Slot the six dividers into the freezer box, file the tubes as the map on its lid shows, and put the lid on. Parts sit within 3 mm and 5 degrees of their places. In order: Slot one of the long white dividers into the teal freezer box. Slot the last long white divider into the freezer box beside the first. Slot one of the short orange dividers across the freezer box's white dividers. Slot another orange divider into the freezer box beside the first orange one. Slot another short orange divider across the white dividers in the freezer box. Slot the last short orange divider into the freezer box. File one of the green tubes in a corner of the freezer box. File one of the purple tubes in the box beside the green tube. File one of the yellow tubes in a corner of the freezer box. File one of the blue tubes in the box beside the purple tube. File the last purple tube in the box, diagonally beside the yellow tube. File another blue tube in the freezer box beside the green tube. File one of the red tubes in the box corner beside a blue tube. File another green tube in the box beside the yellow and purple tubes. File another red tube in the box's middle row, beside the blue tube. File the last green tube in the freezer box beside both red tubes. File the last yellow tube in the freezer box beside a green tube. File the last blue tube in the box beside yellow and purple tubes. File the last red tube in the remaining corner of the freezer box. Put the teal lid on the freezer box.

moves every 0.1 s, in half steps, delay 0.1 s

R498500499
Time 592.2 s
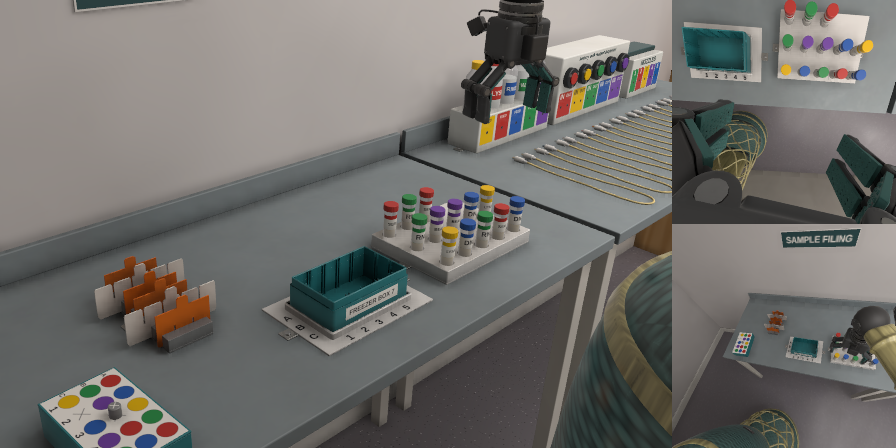C525 R567585525500600499587501549112e676521473

B505500500
B519500500
B533500500
B542500500
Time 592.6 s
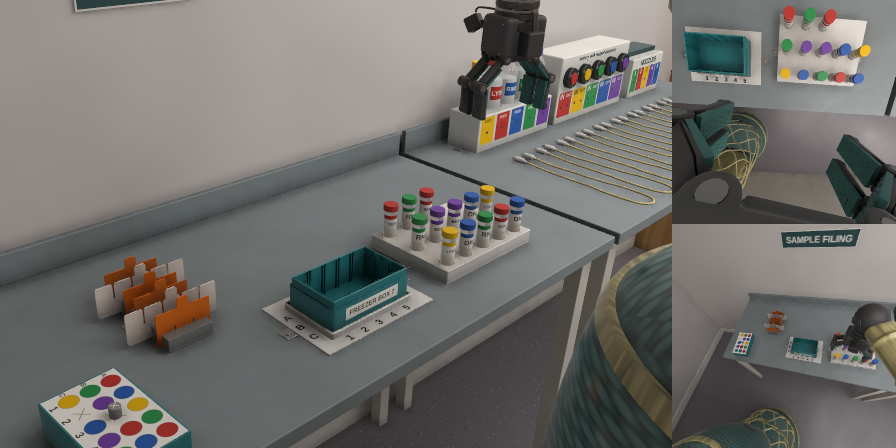C525 R564584531499600500587501549112e673520479

B541500500
B530500500
B514500500
hold
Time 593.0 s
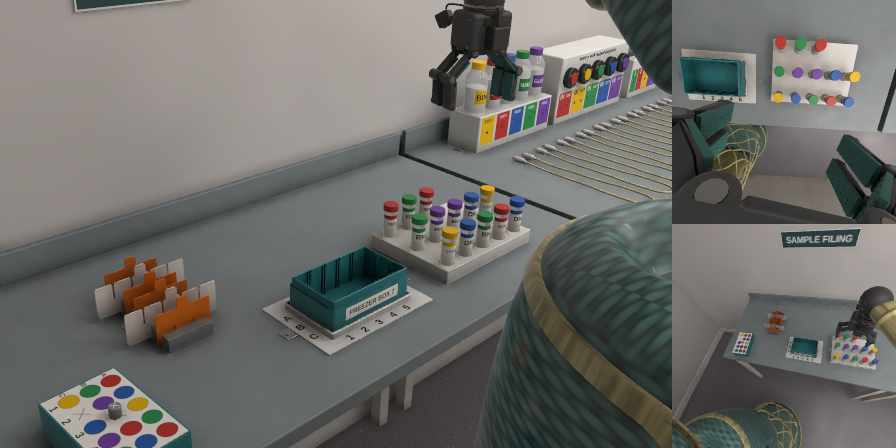C525 R557585543500600499587501549112e666521490

hold
hold
hold
R500500500
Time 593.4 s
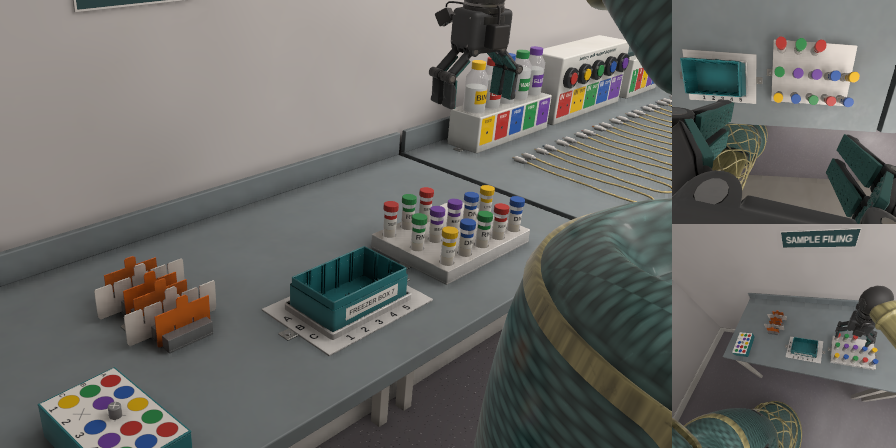C525 R557585542500600499587501549112e666521490

hold
hold
hold
hold
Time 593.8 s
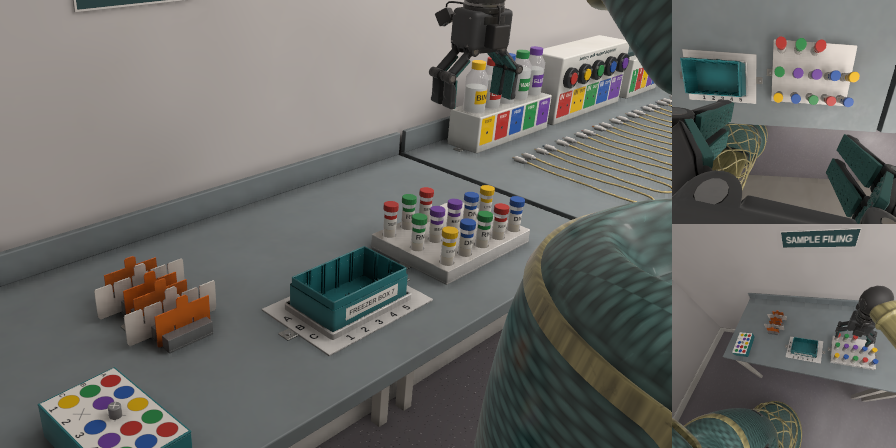C525 R557585542500600499587501549112e666521490

R483504492500496500460
R464512484501492498460
R436524474501482498460
R414532467501474498460e436494523
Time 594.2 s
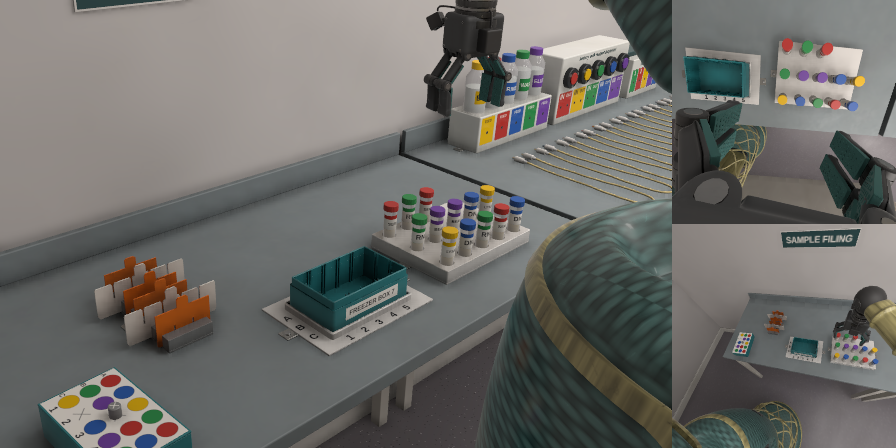C525 R550588539500600500584500555075e660519492

R403536461500468500460e428498529
R399536460500462500460e422500530
R397536459502458501500e419502527
R399538457499454502500e418508526
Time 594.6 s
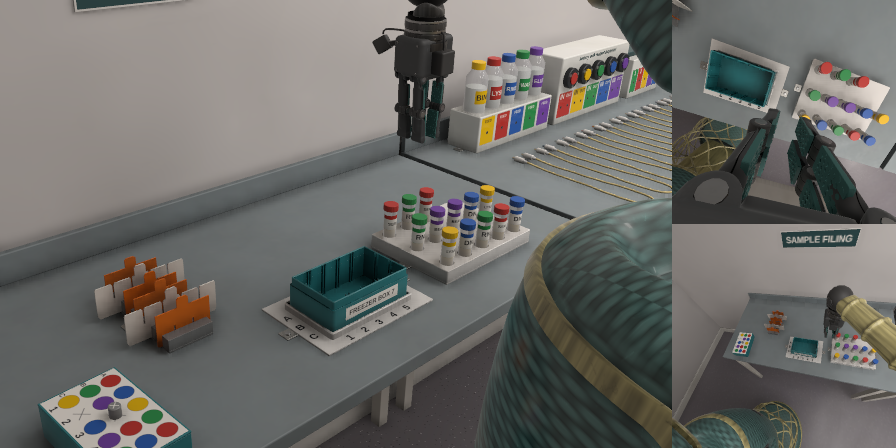C525 R532595532501600500569499573019e648518496

R400538458499452502500e415512527
R400538461499450502500e413516528
R399538460500448500500e410518526
R397536459500446500500e407522523
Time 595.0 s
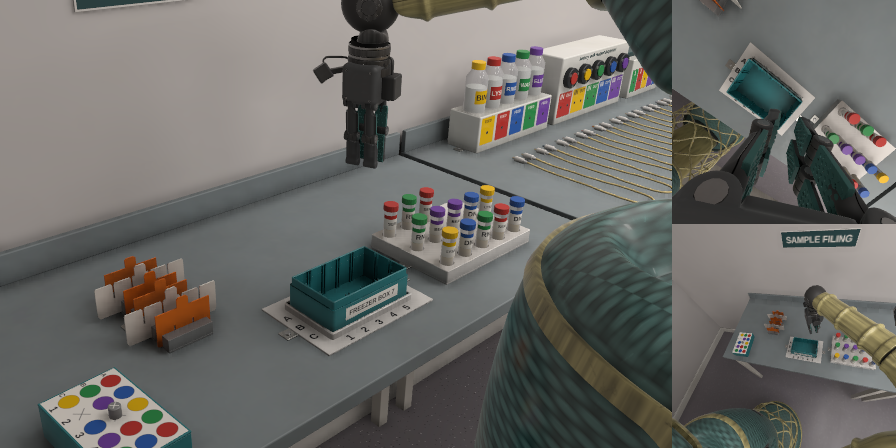C525 R510603523501600500539500592020e629520502

R397536459499446502500e408526521
R400538458499446502500e408530519
R399538460502446501500e406532515
R399538460502446501500e404534511
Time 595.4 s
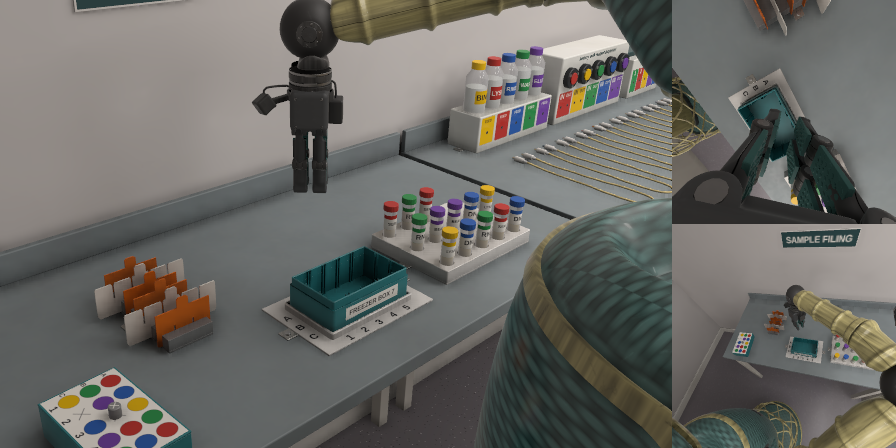C525 R486612513501600500495500600020e603527507

R397538459499448502500e404536505
R399538460499452502500e403538502
R399538460502454501500e403540497
R399536460502456501500e404542492
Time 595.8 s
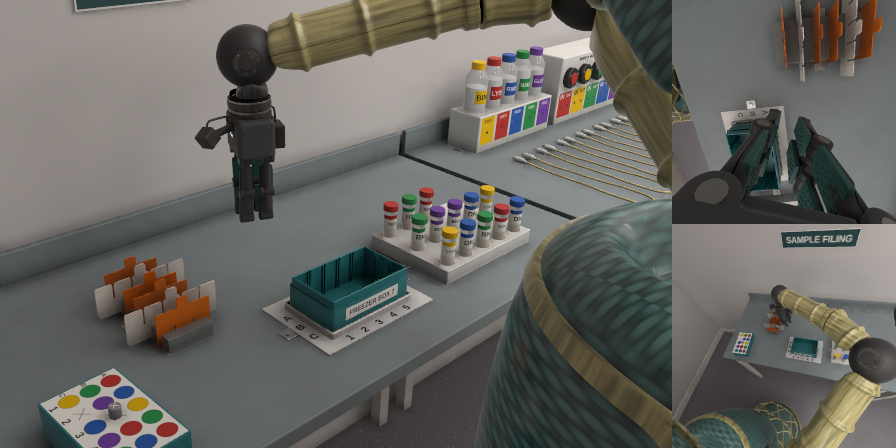C525 R467619505501600500463501593020e587533508

R400538458499460502500e403542487
R402542462499466502500e406544483
R414556467502472501500e413548484
R427568472502478501500e426550487
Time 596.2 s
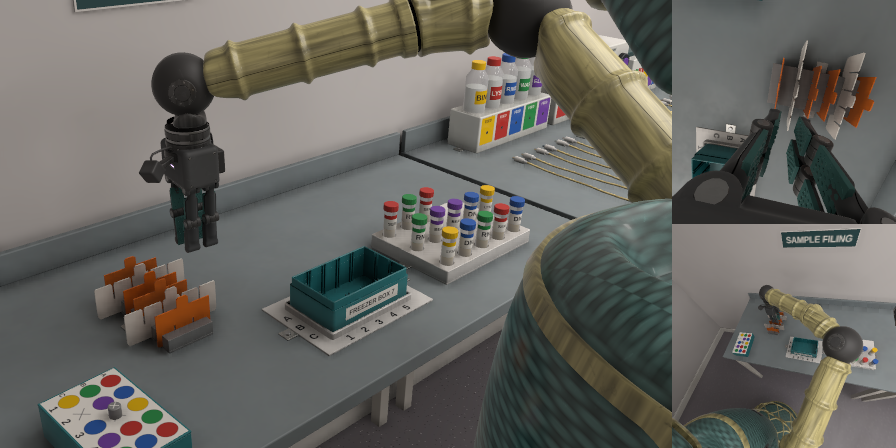C525 R444630496501600500437501577020e561545504

R455560482500488503500e454538494
R482546493e479526501
R497522500
hold
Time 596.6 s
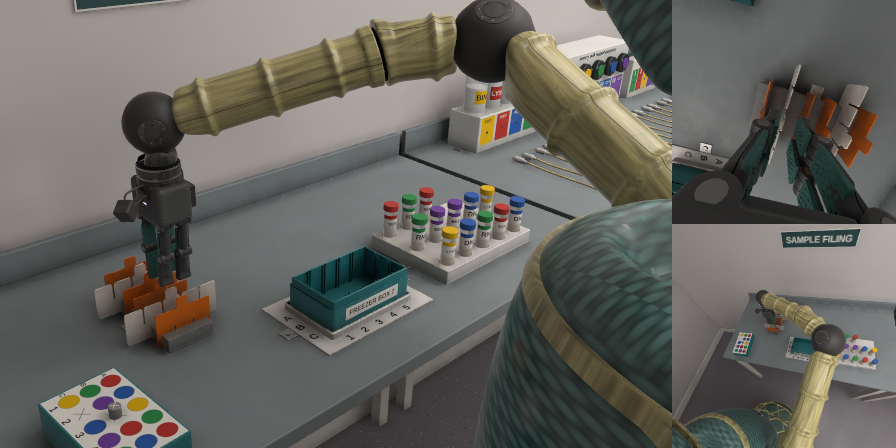C525 R438640493500600500433500574020e554552503

hold
R500500500
R502502501
R501514498
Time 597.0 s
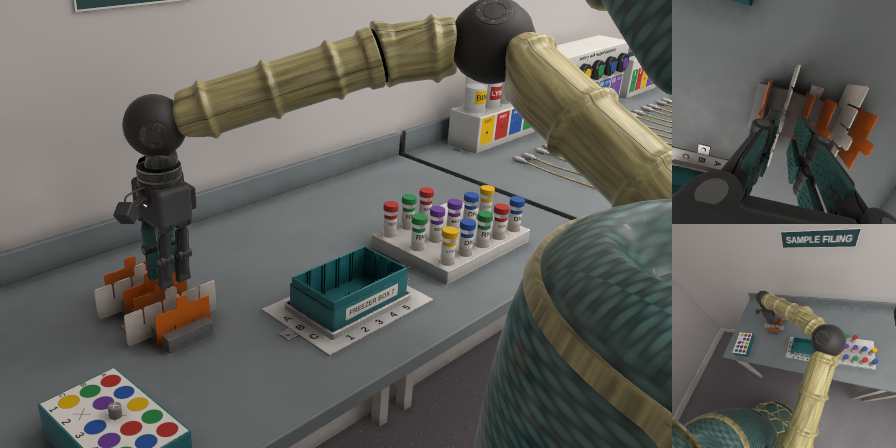C525 R438640494500600500433500574020e554551503

R501526496498500499500
R501534496
R500532497
R501518498
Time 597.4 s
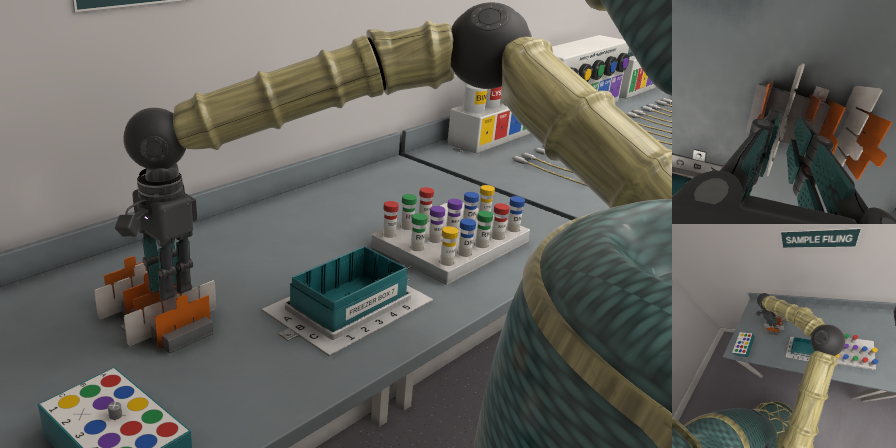C525 R438647493500600499433501574020e553554504

R500506500
hold
R500500500500500500480
hold
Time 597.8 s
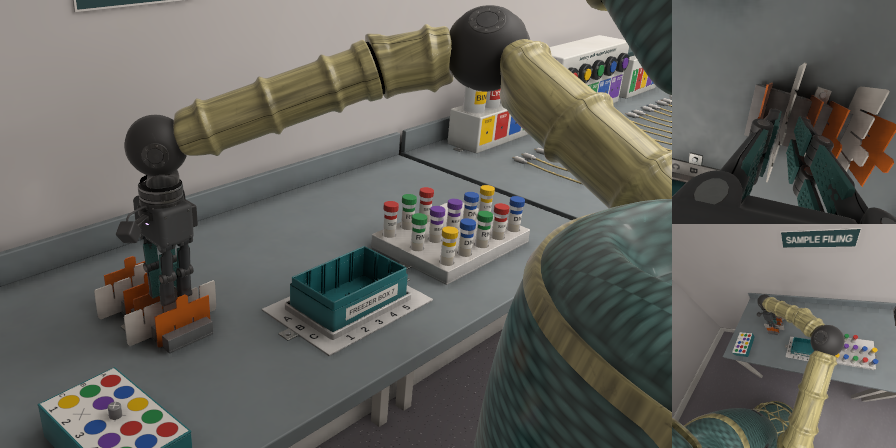C525 R438647493500600499433501574020e553554504

hold
hold
hold
hold
R500484500e506498502
